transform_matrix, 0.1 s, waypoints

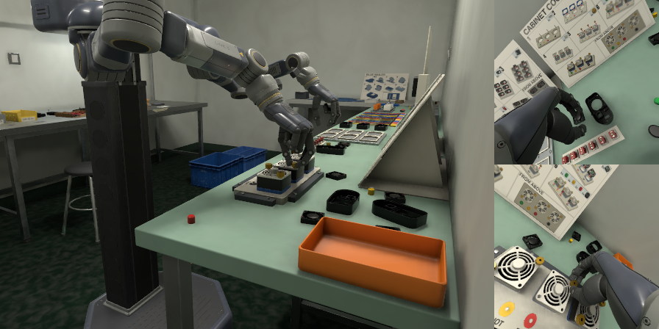R 511 -54 69, 0 0 -100, 100 1 0, 6, tips 13 36 123, 24 57 125, 7 58 125, -10 43 56, -22 42 51. L 450 405 98, 0 0 -100, -100 0 0, 22, tips 16 -28 125, 24 -65 125, 6 -65 125, -10 -40 66, -22 -40 59. Base. Camera 775 -791 267, -45 85 -26, 88 47 0
right matrix: -0.011 1.000 -0.002 0.511 1.000 0.011 0.001 -0.054 0.001 -0.002 -1.000 0.069; gripper: 0.006; thumb: 0.013 0.036 0.123; index: 0.024 0.057 0.125; middle: 0.007 0.058 0.125; ring: -0.010 0.043 0.056; little: -0.022 0.042 0.051
left matrix: 0.002 -1.000 0.001 0.450 -1.000 -0.002 -0.005 0.405 0.005 -0.001 -1.000 0.098; gripper: 0.022; thumb: 0.016 -0.028 0.125; index: 0.024 -0.065 0.125; middle: 0.006 -0.065 0.125; ring: -0.010 -0.040 0.066; little: -0.022 -0.040 0.059
base: 0.000 0.000 0.000

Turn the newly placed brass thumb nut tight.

right matrix: -0.012 1.000 -0.005 0.511 1.000 0.012 -0.002 -0.055 -0.002 -0.005 -1.000 0.069; gripper: 0.000; thumb: 0.017 0.052 0.118; index: 0.022 0.049 0.122; middle: 0.006 0.051 0.122; ring: -0.010 0.042 0.056; little: -0.021 0.041 0.051
left matrix: -0.011 -1.000 0.000 0.449 -1.000 0.011 0.002 0.405 -0.002 0.000 -1.000 0.098; thumb: 0.015 -0.028 0.125; index: 0.025 -0.066 0.125; middle: 0.006 -0.066 0.125; little: -0.021 -0.040 0.059
